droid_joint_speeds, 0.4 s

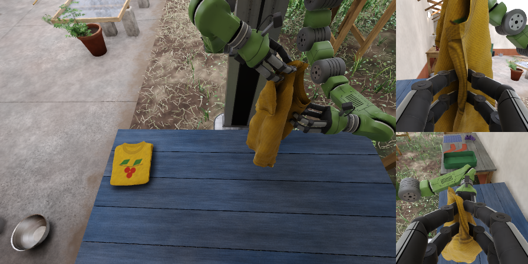R joints 5 23 91 24 131 -155 108, 535 -31 1380, 6 81 -58, 100 -8 0, 0, tips 17 -7 148, 18 8 149, -18 8 149, -18 -8 149. L joints 12 17 47 38 153 -146 71, 547 56 1195, -18 -98 -2, -98 18 0, 0, tips 18 9 148, 18 -8 148, -18 -8 147, -18 9 147. Torso joints 793. Base. Camera 984 -219 1750, -55 -8 -83, -6 100 -6

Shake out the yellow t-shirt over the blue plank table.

[0.00, 0.00, 0.00, 0.00, 0.00, 0.00, 0.00, 1.00, 0.000, 0.000, 0.000, 0.000, 0.000, 0.000, 0.000, 0.000, 0.000, 0.000, 0.000, 0.000, 0.00, 0.00, 0.00, 0.00, 0.00, 0.00, 0.00, 1.00, 0.000, -0.006, -0.003, 0.000, 0.010, -0.006, 0.000, 0.018, -0.006, 0.000, -0.019, -0.006, 0.000, 0.000, 0.000, 0.000]
